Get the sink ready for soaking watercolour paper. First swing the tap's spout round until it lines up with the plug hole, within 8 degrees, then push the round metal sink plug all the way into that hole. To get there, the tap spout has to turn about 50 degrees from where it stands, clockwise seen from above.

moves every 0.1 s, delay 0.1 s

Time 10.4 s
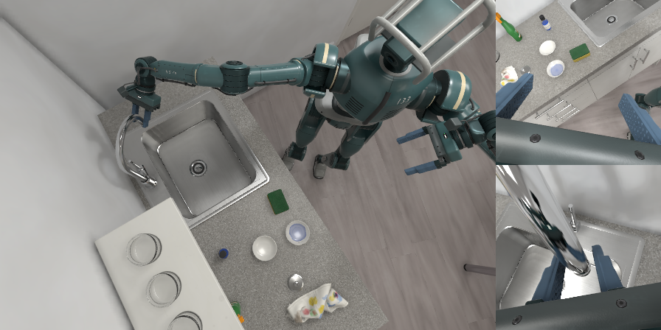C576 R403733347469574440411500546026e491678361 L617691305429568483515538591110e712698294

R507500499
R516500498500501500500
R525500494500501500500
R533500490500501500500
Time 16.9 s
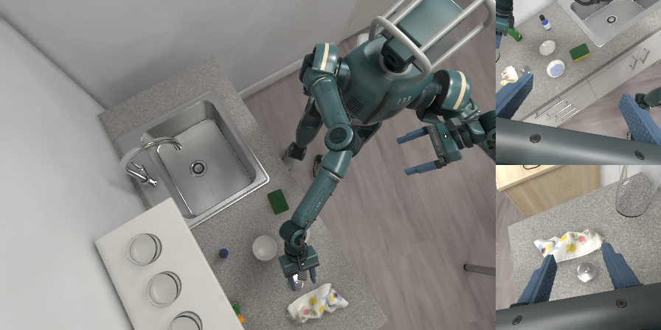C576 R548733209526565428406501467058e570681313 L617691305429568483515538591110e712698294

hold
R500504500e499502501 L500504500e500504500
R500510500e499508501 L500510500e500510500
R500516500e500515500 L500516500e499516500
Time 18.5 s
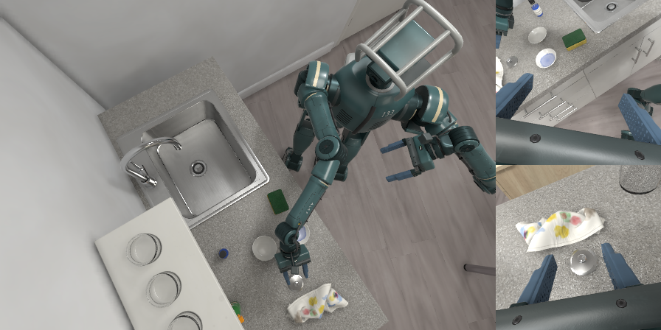C576 R548762209526565428406501467058e570708313 L617719305429568483515538591110e713726294

R500518500e500518500 L500518500e500518500
R500519500e500518500 L500518500e500518500
R500518500e500518500 L500518500e500518500
R500517500e500518501 L500517500e500517500
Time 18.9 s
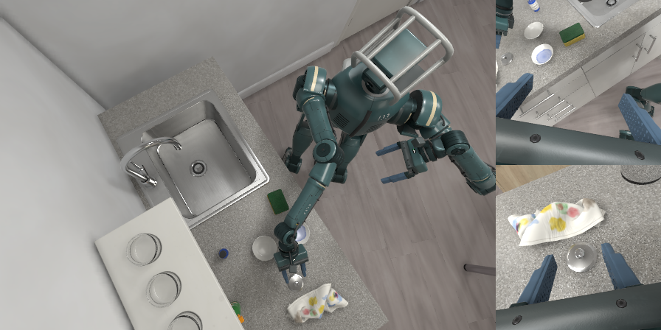C576 R548770209526565428406501467058e570716313 L617727305429568483515538591110e713734294

R500513500e500517501 L500514500e498516499
R500508500e501511501 L500508500e497510499
Re500504500
hold
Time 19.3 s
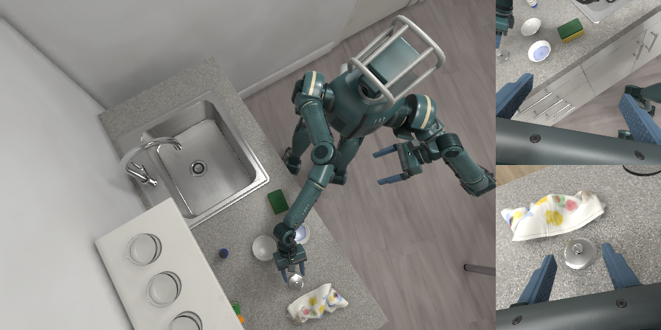C576 R548773209526565428406501467058e570721313 L617731305429568483515538591110e712738294

hold
hold
R503511495499500500484
R507520490499499500500
R509524487500499500500
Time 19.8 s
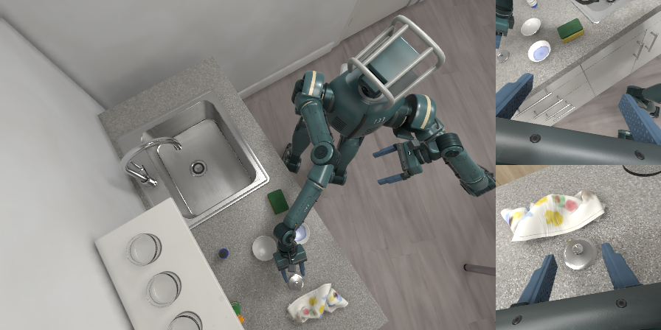C576 R549776208526564428406500467049e569724312 L617731306429568483515539591110e712738294

R508523487
R508520488
R506517489
R504513490
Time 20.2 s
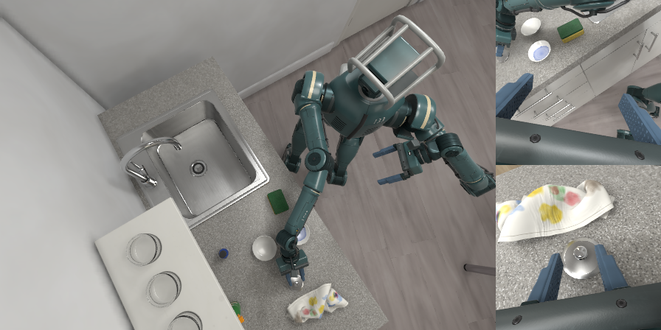C576 R552786202526564428406500466042e565734310 L617731305429568483515538591110e712738294

R503510492
R502505495
hold
R500500500
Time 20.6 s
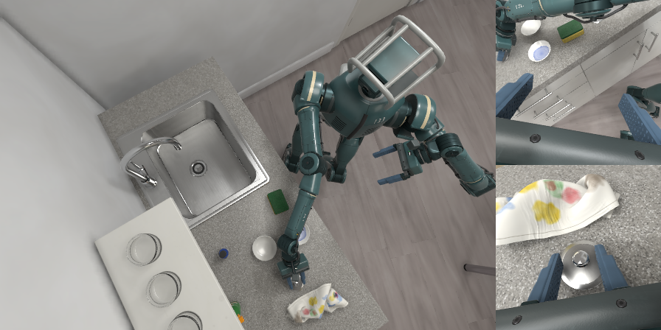C576 R553789199526564428406500466042e562738309 L617731305429568483515538591110e712738294

hold
R500500500500500500460
R500500500500500500460
R499500501500500500460
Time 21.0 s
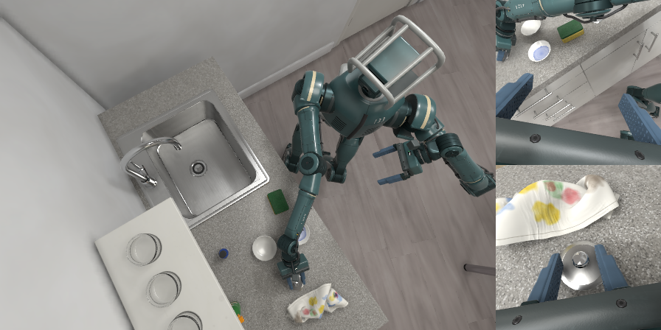C576 R553789200526564428406500466036e562738309 L617731305429568483515538591110e712738294

hold
hold
hold
R500498501
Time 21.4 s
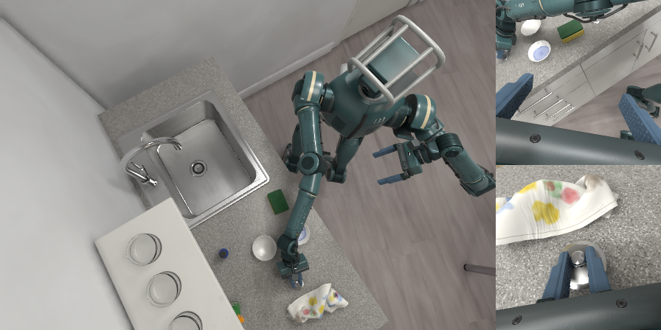C576 R553789200526564428406500466020e562738309 L617731305429568483515538591110e712738294

R498489503
R495478506
R489469514500499500500
R482466522500498500500
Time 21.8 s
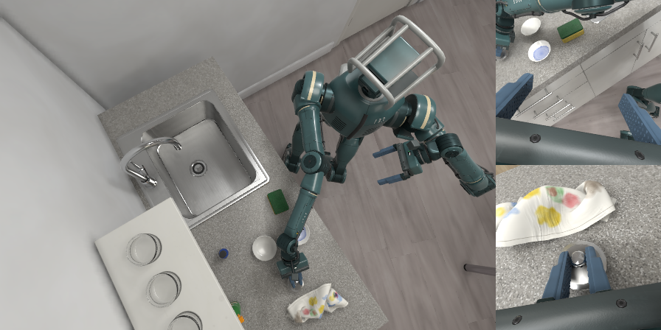C576 R551783202526564428406500466020e565730310 L617731305429568483515538591110e712738294

R476469531500497500500
R471477538500496500500
R469484542500496500500
R468489543500495500500e492473511
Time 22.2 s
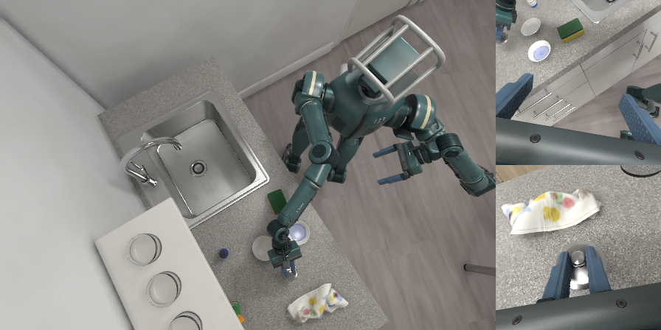C576 R540770216529563428408500462020e568715315 L617731305429568483515538591110e712738294

R467494544501495500500
R466497544501495499500
R467499544500495499500
R467501544500494500500
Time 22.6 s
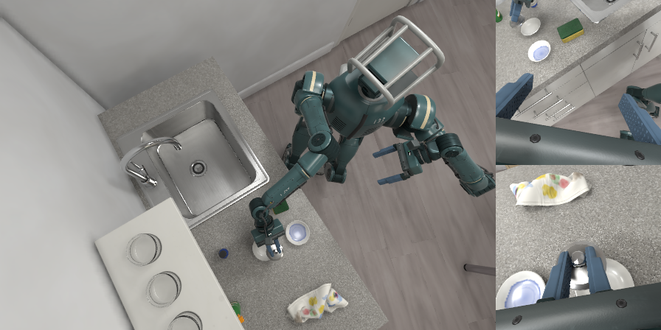C576 R527767236535563430410500456020e562706319 L617731305429568483515538591110e712739294

R466502545500495500500
R465502544500495500500
R466503544500496500500
R466505543
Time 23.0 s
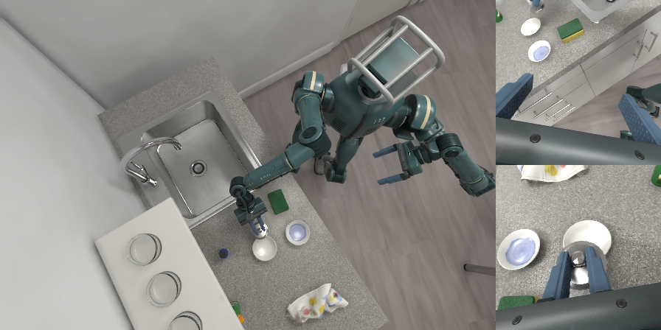C576 R512767255540562433414500449020e552703322 L617731305429568483515538591110e712739294

R466507543500499499500e470495508
R465508542500500499500e468496509
R464510541501502500500
R465512540501504500500 L500500500
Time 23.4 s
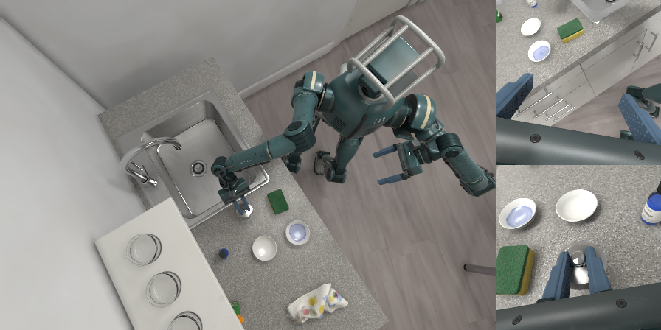C576 R497770274541561432414500449020e539701326 L617731305429568483515538591110e712738294

R464514539500506500500
R463516538500508500500
R463519537501511500500
R463522535501514500500
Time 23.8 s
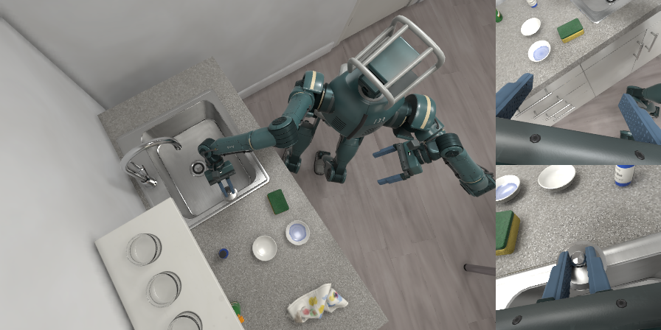C576 R481777292533562429409500458020e526704330 L617731305429568483515538591110e712738294

R464525532501516500500
R465527529501518500500
R468527525501519500500
R470527523501519500500
